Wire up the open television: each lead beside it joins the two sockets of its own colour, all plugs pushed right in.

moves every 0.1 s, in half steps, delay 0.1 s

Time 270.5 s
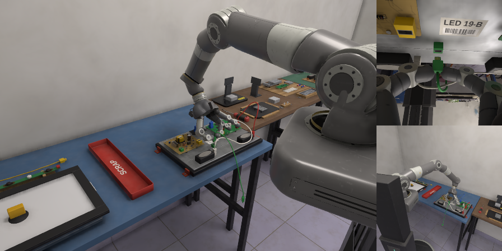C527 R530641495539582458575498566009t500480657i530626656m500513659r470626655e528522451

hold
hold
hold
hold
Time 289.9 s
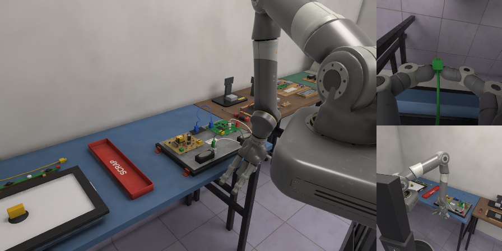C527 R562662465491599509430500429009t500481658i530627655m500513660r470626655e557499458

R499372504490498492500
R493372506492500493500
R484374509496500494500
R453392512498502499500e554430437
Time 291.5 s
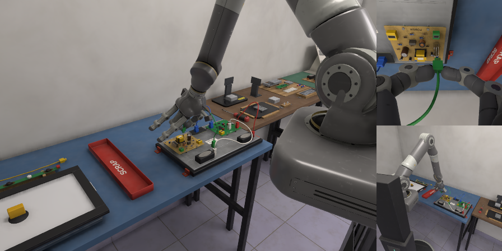C527 R494624480472593526423495436009t500481658i530627655m500513660r470626655e542468430

R501576509
R503544503
hold
R502502501
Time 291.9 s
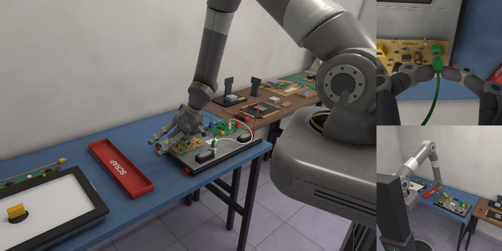C527 R493638482472592526423495436009t500481658i530627655m500513660r470626655e531481435

hold
hold
hold
hold
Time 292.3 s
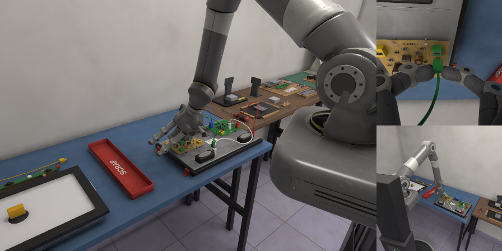C527 R493638482472592527423495436009t500481658i530627655m500513660r470626655e531481435

hold
R505506498
R508512495499500502500
R503512499
R496510505
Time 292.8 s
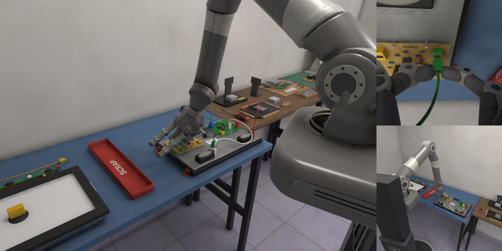C527 R494639481471592526424495436009t500481658i530627655m500513660r470626655e531482436

R493508506
R496508505
R499506502
R499506502
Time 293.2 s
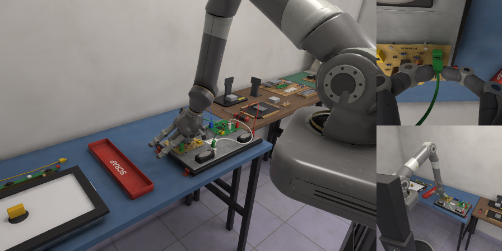C527 R493641482471592526423494436009t500481658i530627655m500513660r470626655e530484437

R500508500
R501508498
R503508499
R503510499
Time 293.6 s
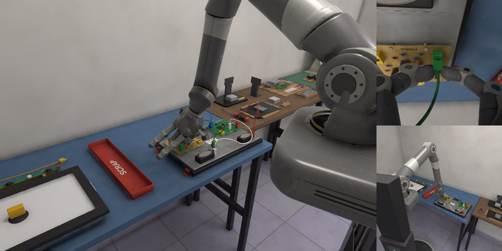C527 R493642482471592526424494436009t500481658i530627655m500513660r470626655e530484437

hold
R501510498
R501512498
R503512499
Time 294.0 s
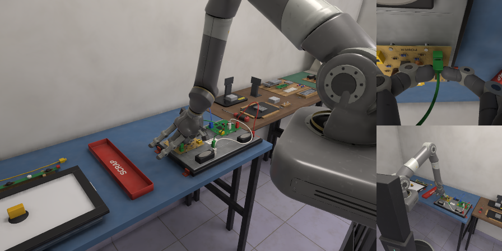C527 R493642482471592526424494436009t500481657i530627655m500513660r470626655e530485437

hold
hold
hold
R501514498
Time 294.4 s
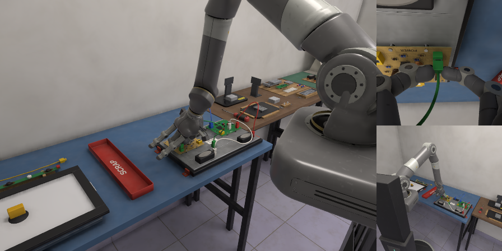C527 R493642482471592526424494436009t500481657i530627655m500513659r470626655e530485437

R501516498
R503518497
R503520497
R501518498
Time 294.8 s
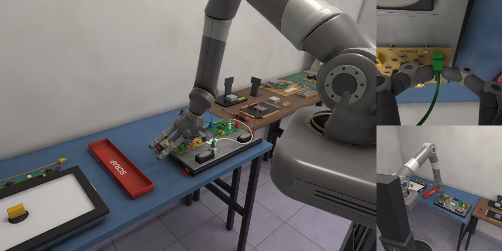C527 R493643482471592526424494436009t500481657i530627655m500513659r470626655e529486437

R501518498
hold
hold
R503520497
R503524497
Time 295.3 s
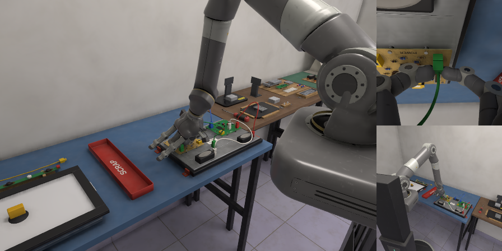C527 R493644482471592527424494436009t500481657i530627655m500514659r470626655e529486437

hold
hold
R501510496t500515491m500475485
R501500498t500505497m500490496
R501496498t500499500m500499500
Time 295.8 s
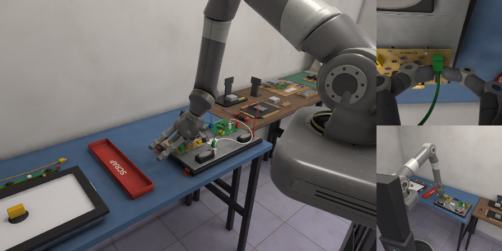C527 R493644482471592527424495436009t500481657i530627655m500514659r470626655e529486437

Rt500498500m500502500
R502496501t500497500m500503500
R503496499t500496499m500504499
R501494498t500491500i500499501m500511500r500499501
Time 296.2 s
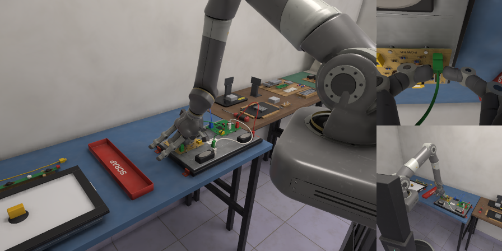C527 R493643482471592526423494436014t500478657i530627655m500516660r470626655e529485437

R501492496t500494500
R506482496t500496501
R509472493i500499501r500499501
R512464490m500501500
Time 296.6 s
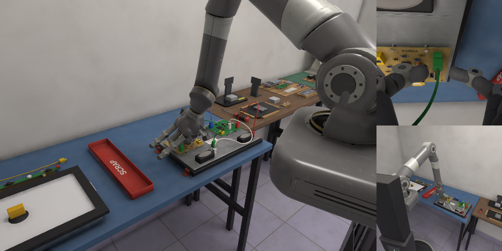C527 R494641481471592526423494436030t500472657i530626656m500526660r470626656e530483436

R513462488
R511464489
R510470491
R506482496
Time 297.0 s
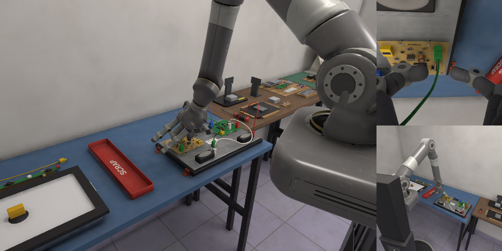C527 R497632479471592526424494436032t500471658i530625657m500526660r470625657e534476433

hold
hold
hold
hold
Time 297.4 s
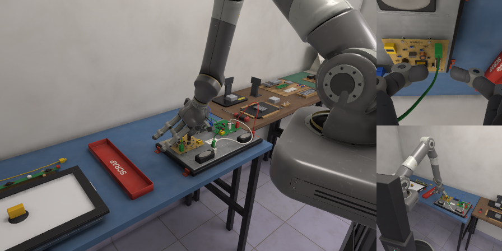C527 R497630478471592526423494436032t500471658i530625657m500526660r470625657e536473432

R492472488494512500500t500496500m500503500
R481440476487528501500
R466412464478544501500m500503500
R450402458473556498500
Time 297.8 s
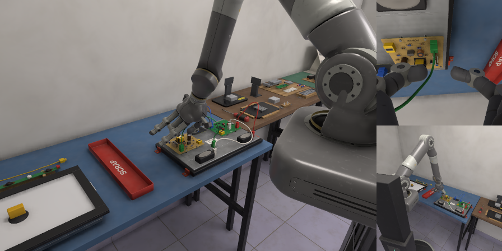C527 R495624476473593525417491444035t500470658i530625657m500528660r470625657e539468429

R419418459471564498500
R392444464471568498500
R373474470474566495500
R367498478477560493500
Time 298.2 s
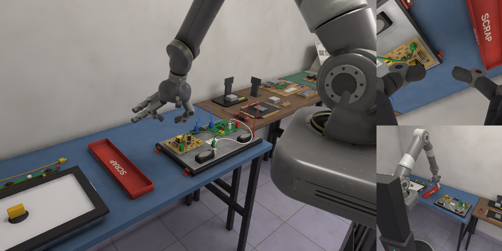C527 R479607467483597515402484491038t500468658i530625657m500530660r470625657e539461420

R370510483481556495500
R377512486485554494500
R402510487489542494500
R431506491493528495500
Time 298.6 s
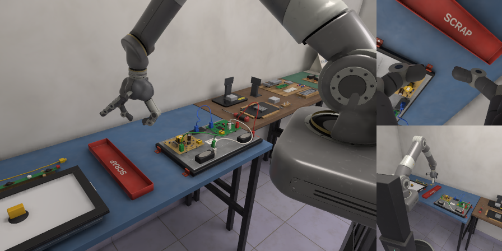C527 R451607463493600505408491537039t500468658i530625657m500530660r470625657e519475417

R467502498496516499500
hold
hold
R500498500
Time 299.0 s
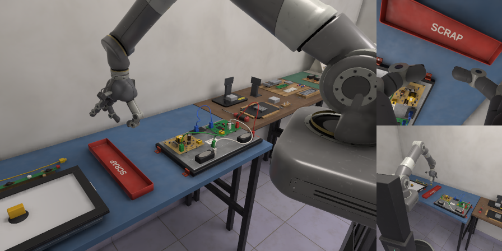C527 R441608462496600502414496550039t500468658i530625657m500530660r470625657e512483416

B501500500
R500500500 B507500503
B520500509
B534500515
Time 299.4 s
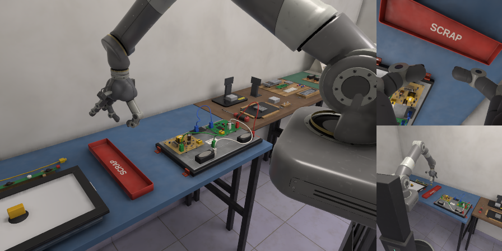C527 R441608462496600503413495550039t500468658i530625657m500530660r470625657e511482417

B545501520
R496504500 B553501525
B558501526
B559501526
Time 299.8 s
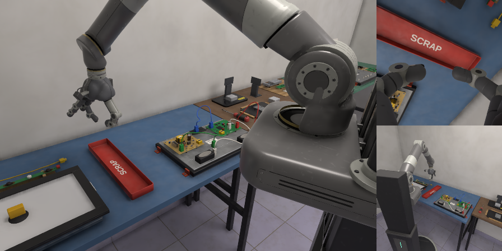C527 R418608461495600502410495544039t500468658i530625657m500530660r470625657e491482420

B557501526
R501498498 B551501524
B542501520
B530501514
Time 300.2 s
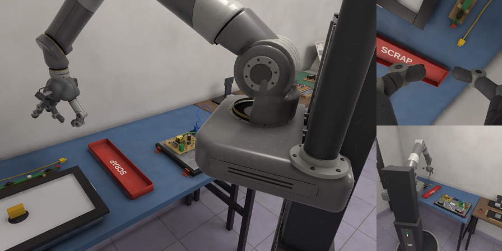C527 R389609459496600502407495537039t500468658i530625657m500530660r470625657e465482424

R504498501 B516500506
hold
R506496502
hold
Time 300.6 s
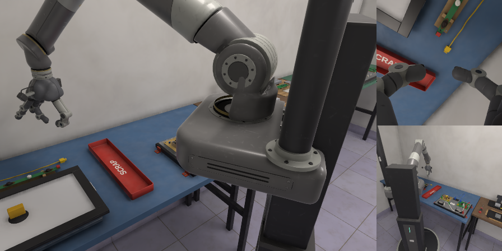C527 R379609458496600502406496535039t500468658i530625657m500530660r470625657e456483424

hold
hold
hold
hold
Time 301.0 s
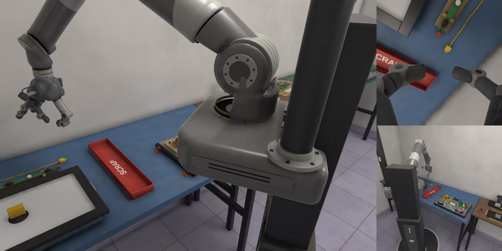C527 R379608458496600502406495535039t500468658i530625657m500530660r470625657e457482425

R487526517500506500500t500502500m500498500
R476554536500512500500
R470588546500516500500
R467608548499516502500
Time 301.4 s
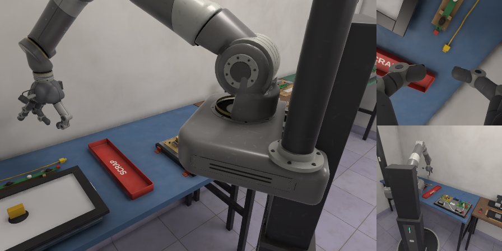C527 R377614462496600502408495539036t500469658i530625657m500529660r470625657e453489427

R477620532499510502500
R489620519501506503500
R497600509
R499570504
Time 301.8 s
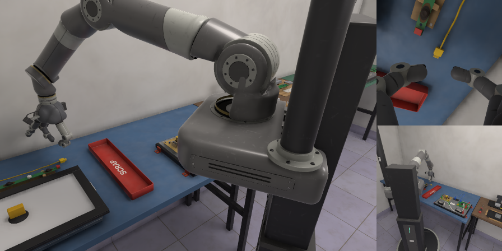C527 R372639469496600502412496547035t500470658i530625657m500528660r470625657e446513432

R500534500
R500510500
R500500500
hold
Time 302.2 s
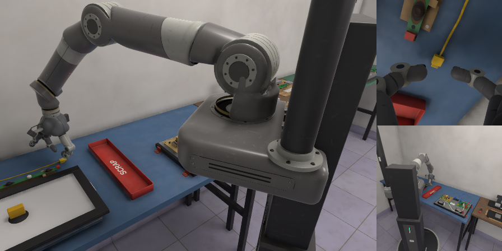C527 R371648470495600502412495547035t500470658i530625657m500528660r470625657e445520433

R500504500
R500518500
R500534500501502498500
R500540500
